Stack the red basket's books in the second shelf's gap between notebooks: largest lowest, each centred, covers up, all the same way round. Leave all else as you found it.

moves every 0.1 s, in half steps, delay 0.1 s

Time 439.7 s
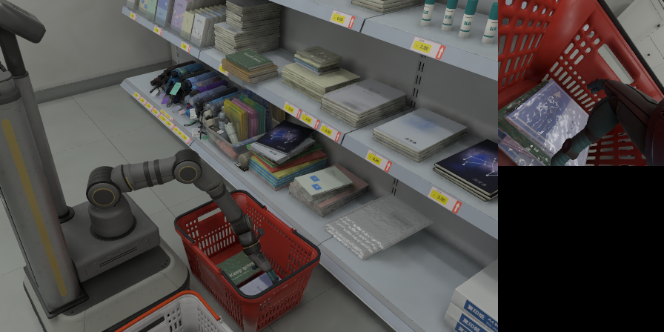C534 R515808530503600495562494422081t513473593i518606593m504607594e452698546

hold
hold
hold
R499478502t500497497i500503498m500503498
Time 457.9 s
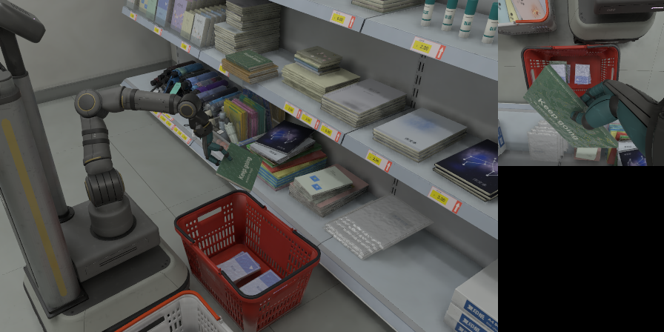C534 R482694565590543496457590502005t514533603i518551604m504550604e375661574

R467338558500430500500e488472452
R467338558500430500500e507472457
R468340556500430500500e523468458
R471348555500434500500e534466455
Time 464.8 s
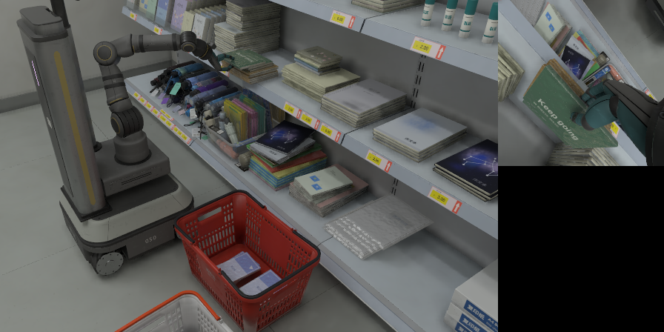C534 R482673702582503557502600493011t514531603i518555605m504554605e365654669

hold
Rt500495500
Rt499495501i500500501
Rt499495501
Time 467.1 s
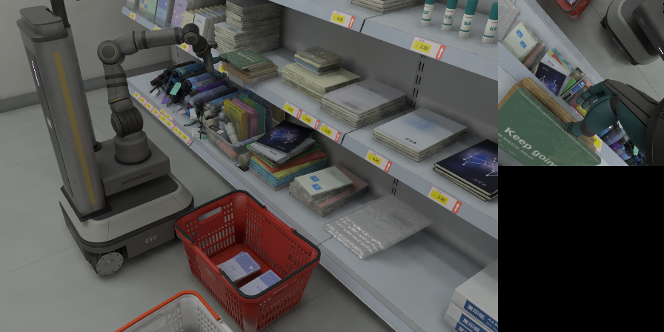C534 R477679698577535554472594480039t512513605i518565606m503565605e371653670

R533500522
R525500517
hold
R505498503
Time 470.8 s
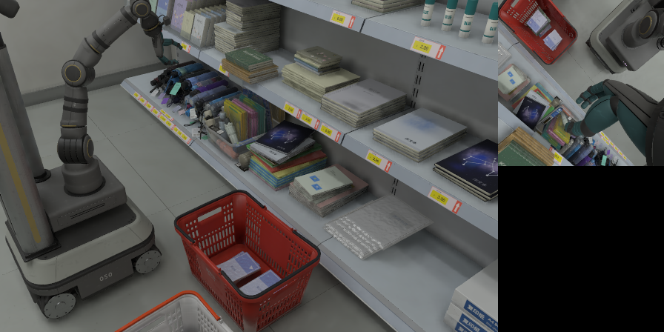C534 R436645645569550553460587470039t512514605i518565606m503566605e356651615

hold
hold
B500497500
B499488500
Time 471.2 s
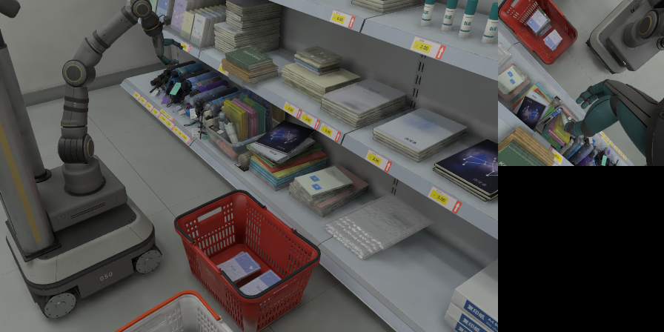C534 R436645645569550553460587470039t512514605i518565606m503566605e356651614

B499475500
B498462500
B497452500
B497443500
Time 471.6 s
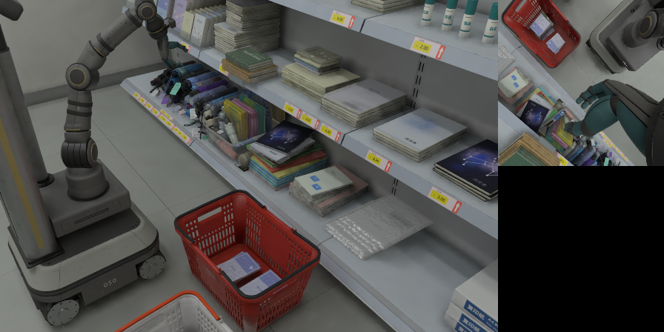C534 R444645633569550552460587470039t512514605i518565606m503566605e365651603

B497438500
B497434500
B496434500
B496436500
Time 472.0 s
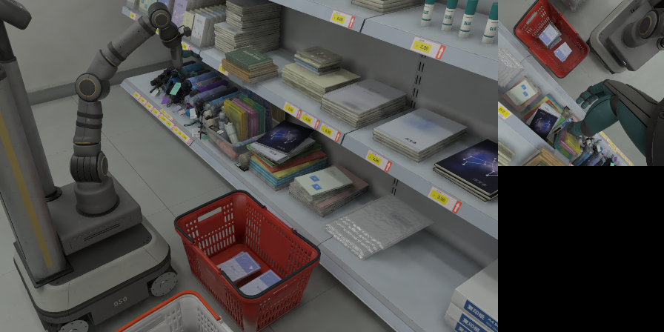C534 R462645608569550553460587470039t512514605i518565606m503566605e380651580

B497440501
B498447501
B498456500
B498468500
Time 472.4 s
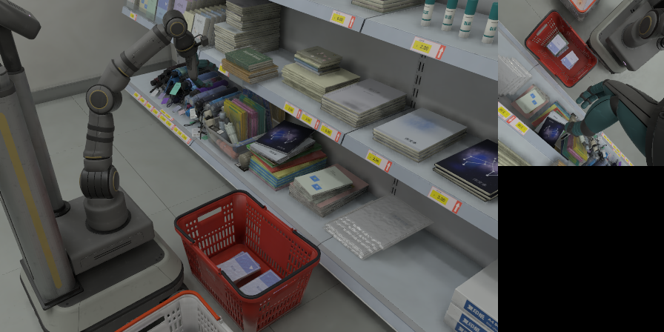C534 R473645592569550553460587470039t512514605i518565606m503566605e393651562

B499480500
hold
hold
hold
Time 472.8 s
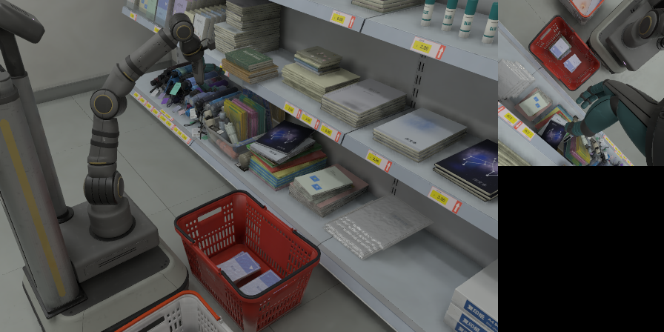C534 R476645588569550553460587470039t512514605i518565606m503566605e396651558

hold
R502504497502504501500
R504532486508518505500t500494500i500505500m500505500
R507566474515538510500t500489500i500511500m500511500
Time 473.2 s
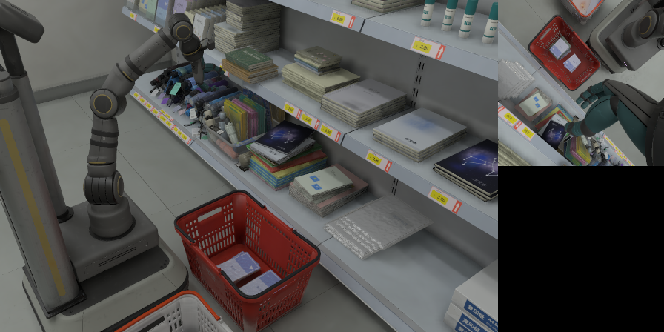C534 R476648587571550550458587473045t512511605i518568606m503568605e395650558

R508592462520552513500t500484500i500516500m500515500
R509606456522560517500t500483499i500517499m500517500
R510612452524566518500t500486498i500513498m500514499
R511616450527568517500
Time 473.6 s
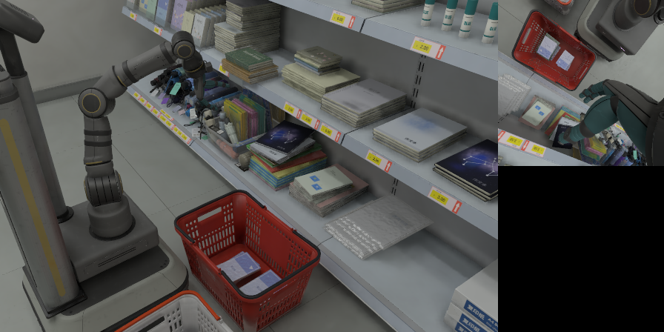C534 R478662581579551535447585496080t512493604i518586605m503586605e386651560

R512620448527572517500m500504500
R513622447529572518500
R513622447528572520500
R513622447528572520500
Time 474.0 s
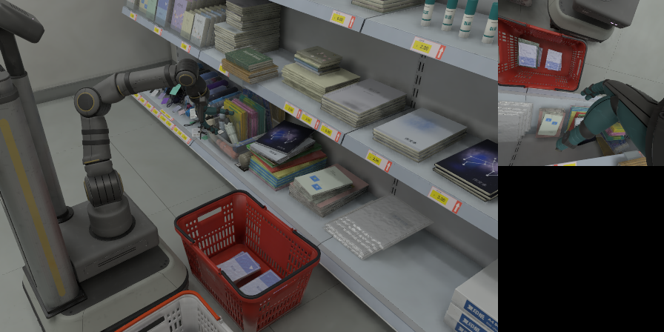C534 R481684571582556509445576534081t512490603i518589604m503590605e382655567

R515622448528572520500e509512523
R515620448528572520500e516508515
R516620449528572520500e525504509
R516620449529572518500
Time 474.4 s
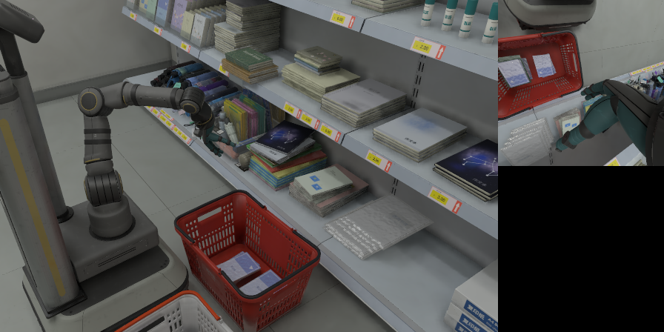C534 R483703562575565487457563565081t512490603i518589604m503590605e384656570

R517620447529570518500
R517620447527570517500
R516620446526570519500
R516620446528572520500
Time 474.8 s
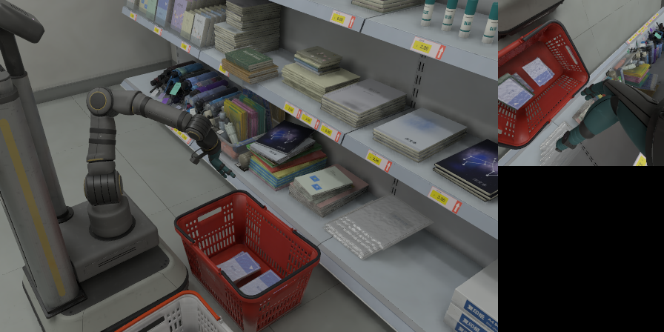C534 R485720555562574473478550584081t512490603i518589604m503590605e391657570

R517620444529572518500
R518620445529572518500
R520620444529572518500
R520620444529570518500
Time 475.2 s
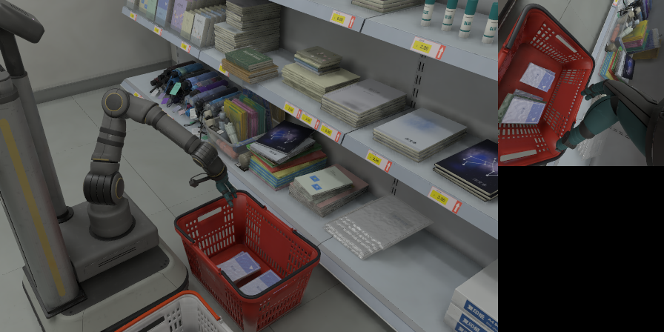C534 R487740546540584464509535593081t512490603i518589604m503590605e405658569

R520618444527568517500
R518614445525566516500
R516610446525564516500
R515602450524560515500
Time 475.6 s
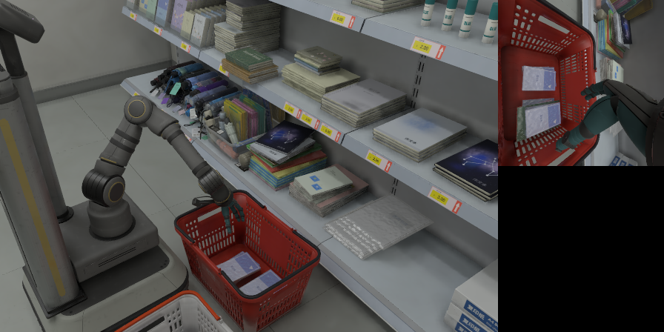C534 R490760536516593467543523587081t512490603i518589604m503590605e421666568

R509574463517544511500
R506542480
hold
hold
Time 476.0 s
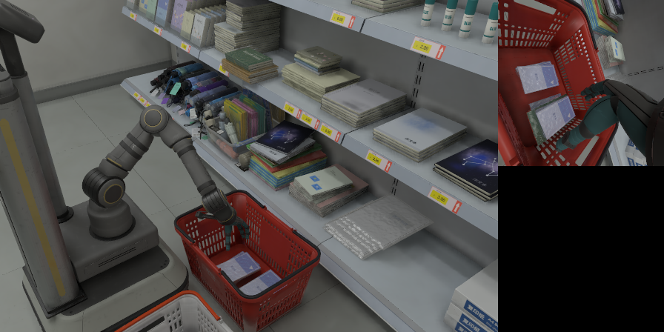C534 R490768533508595470555520581081t512490603i518589604m503590605e429671567

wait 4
Rt500498500i500502500
R500500500502500501500t501493497i500509496m500505497
Rt500486493i500515491m500512493
Rt499484489i499517488m500514490
Rt500487489i500515489m500514489
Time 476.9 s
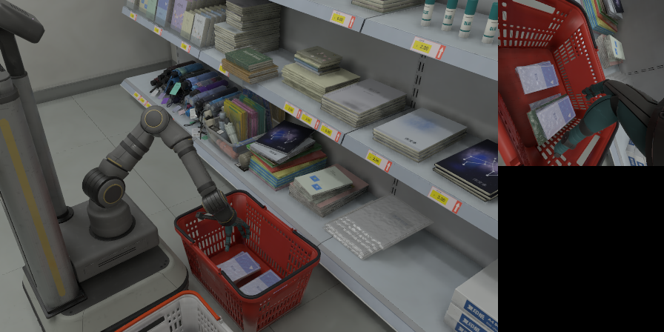C534 R490768533508595471555520581081t512480599i518598600m503598601e429671566

Rt500492492i500510491m500511492
Ri500507493
Ri500505494m500503498
Ri500504495
